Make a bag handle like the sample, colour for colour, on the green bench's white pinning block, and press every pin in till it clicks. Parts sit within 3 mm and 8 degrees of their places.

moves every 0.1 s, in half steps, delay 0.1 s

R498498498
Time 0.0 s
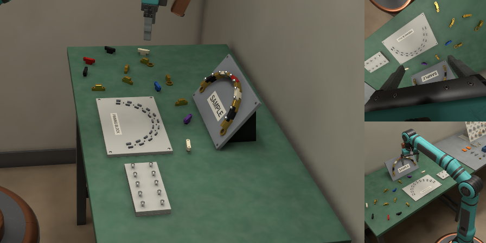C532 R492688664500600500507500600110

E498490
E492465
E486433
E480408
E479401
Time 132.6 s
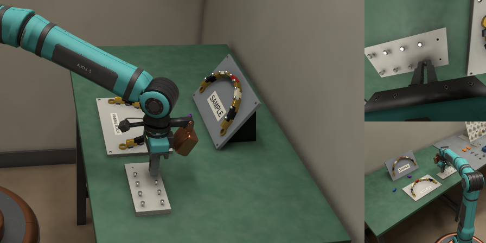C532 R502751576500600500478500598010

R497468503
R497444514
R495428530
R491430566
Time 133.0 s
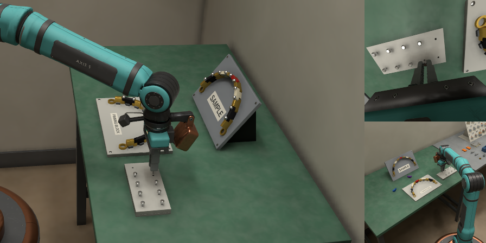C532 R502746577500600500478500598010

R486444599
R481466627
R479480639
R477490645
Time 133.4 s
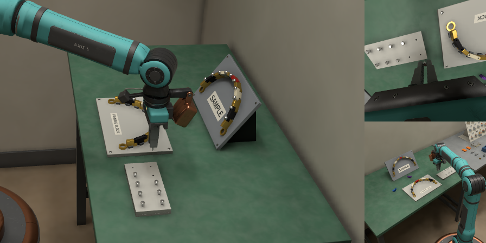C532 R500737595500600499478501598010

R477496645
R477498645
R479498645
R479500645
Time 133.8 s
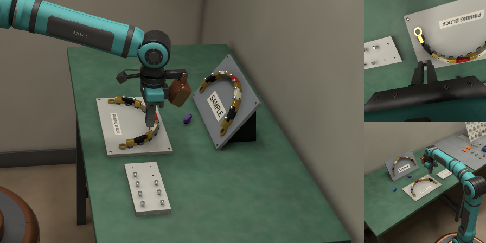C532 R497737616500600499478501598010

R479498647
R477498645
R477498645
R478502641
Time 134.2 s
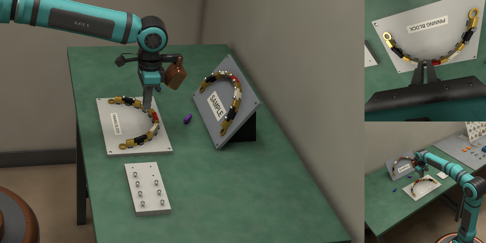C532 R494737640500600499478501598010

R480506633
R485518601
R489528567
R495530532
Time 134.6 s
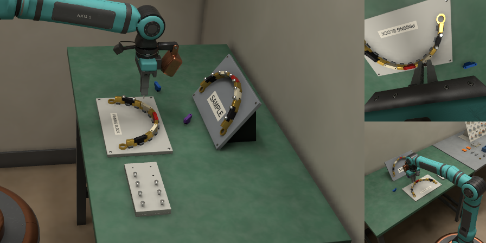C532 R491739661500600500478500598010

R497524512
hold
hold
R498500500
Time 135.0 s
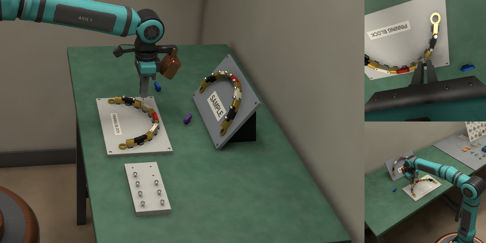C532 R491742663500600500478500598010

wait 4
R498498498
hold
hold
R499502496
R499506496
R498512498
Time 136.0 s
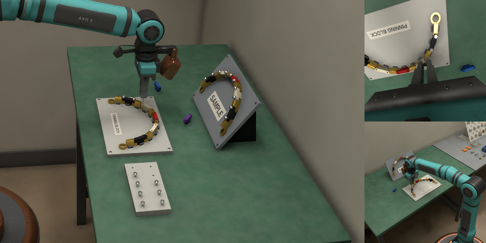C532 R491743662500600500478500598010

R498514500
R498516500
R498516500
R498512500
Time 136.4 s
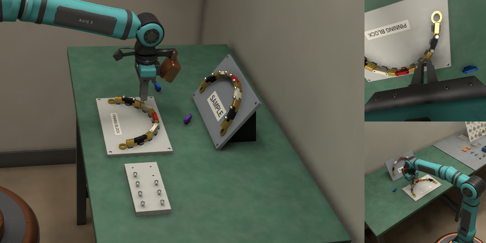C532 R491746662500600500478500598010

hold
hold
hold
hold
